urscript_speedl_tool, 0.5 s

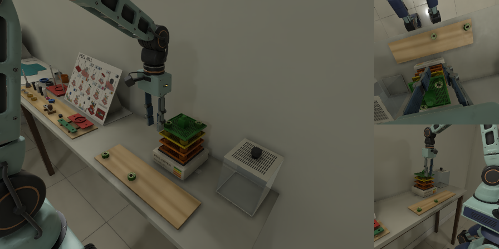R -83 384 598, 1 100 1, -78 0 63, 39. Base. Camera 1401, 4 54 84, 100 -8 0

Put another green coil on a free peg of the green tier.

speedl(in_tool([0.148, 0.022, 0.161, 0.00, 0.00, 0.00]), a=5)
rq_move(183)
set_base([0.000, 0.000, 0.000])
